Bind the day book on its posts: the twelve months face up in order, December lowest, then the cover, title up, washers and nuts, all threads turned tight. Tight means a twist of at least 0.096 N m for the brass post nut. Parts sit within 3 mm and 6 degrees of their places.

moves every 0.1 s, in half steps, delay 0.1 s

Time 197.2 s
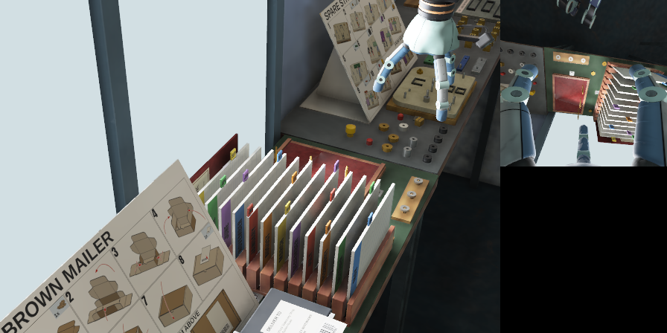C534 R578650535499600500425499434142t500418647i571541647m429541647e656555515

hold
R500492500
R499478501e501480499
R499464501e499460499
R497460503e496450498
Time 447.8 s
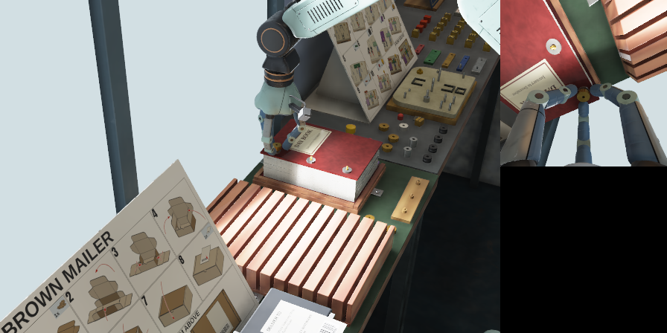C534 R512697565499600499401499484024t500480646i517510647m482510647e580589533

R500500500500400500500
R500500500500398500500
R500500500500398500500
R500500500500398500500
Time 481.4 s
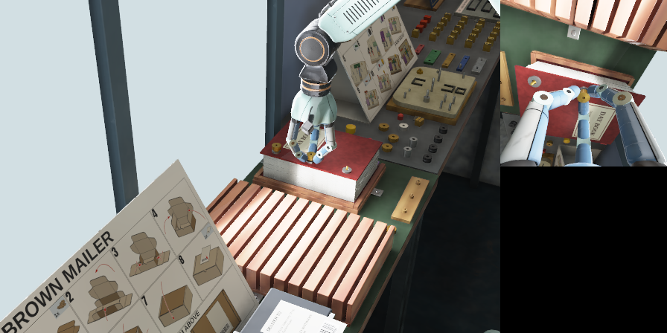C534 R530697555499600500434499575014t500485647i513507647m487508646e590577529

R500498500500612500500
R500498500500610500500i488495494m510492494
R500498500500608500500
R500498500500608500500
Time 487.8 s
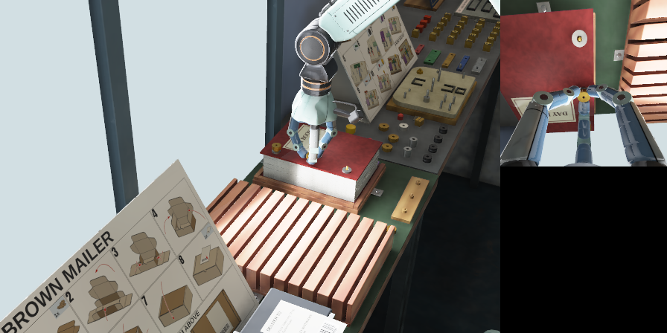C534 R530697555499600499408498461014t500485647i514507647m487508646e590577529

R500498500500610500500
R500498500500610500500
R500498500500608500500
R500498500500610500500
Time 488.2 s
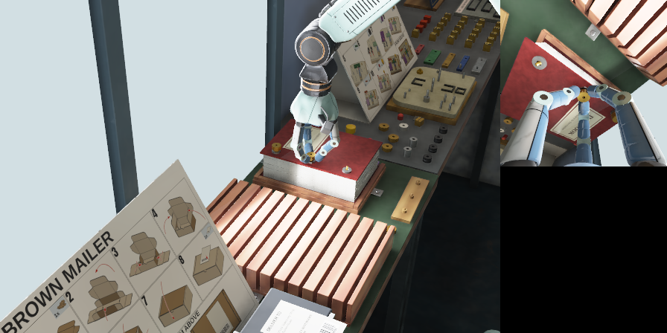C534 R530697555499600500409499542014t500485647i513507647m487508646e590577528

R500498500500610500500
R500498500500610500500
R500498500500608500500
R500498500500610500500
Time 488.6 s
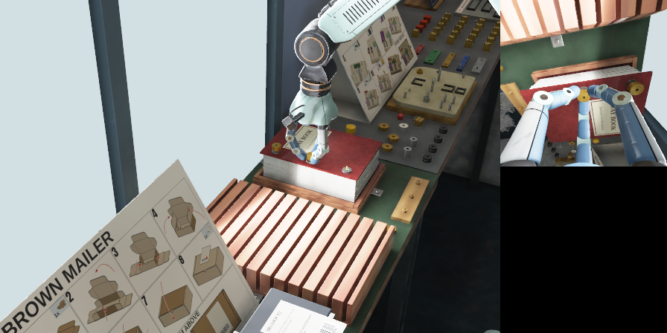C534 R530697555499600500470500595014t500485647i513507647m487508646e590577528

R500498500500610500500
R500498500500610500500
R501498501500610500500
R501498501500612500500
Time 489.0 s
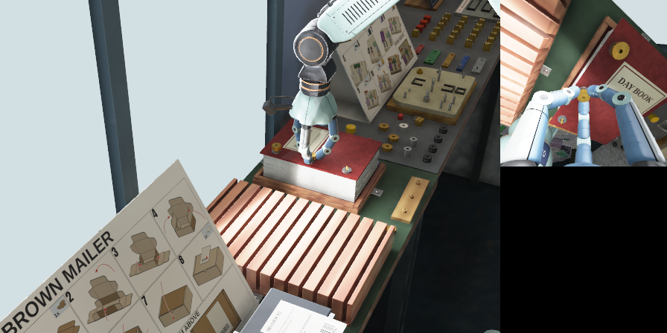C534 R530697555500600500550500586014t500485647i513507647m487508646e590578529

R500498500500610500500
R500498500500608500500i487495493m510492494
R500498500500610500500
R500498500500604500500t500507497i490496495m507494496
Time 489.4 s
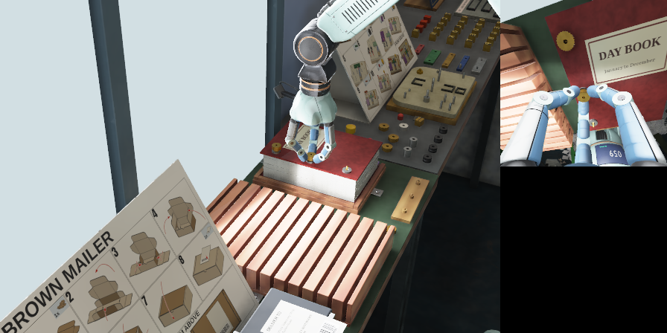C534 R530697555500600499598500520014t500485647i513508647m487508647e590578529

R501498499501570499500t500502499i497498499m503498499
R501498499501534499500t500499500i501500500m500501500
R500498500500512500500t500497500i503501500m498502500
Rt500496500i504502500m496502500
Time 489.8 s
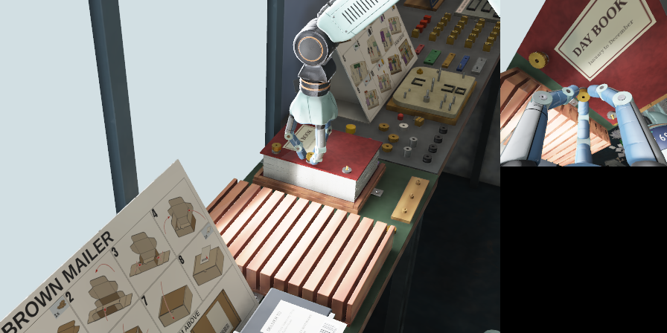C534 R530697555500600500597500476017t500483647i514508647m486509647e590578529

hold
Ri503502500
R500500500500492500500
R500500500500454500500i500501500
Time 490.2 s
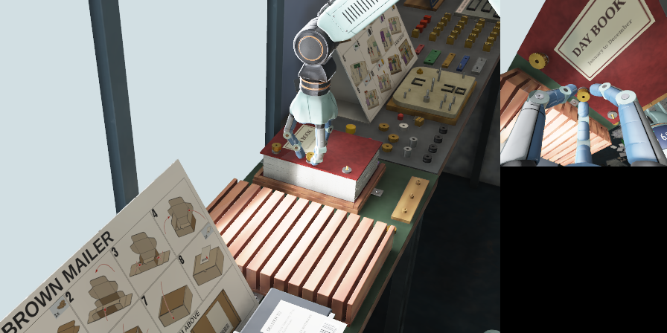C534 R530697556500600499597500476025t500480647i518510647m482510647e590578529

R500500500500414500500
R500500500500396500500
R500500500500392500500
R501500499500392500500
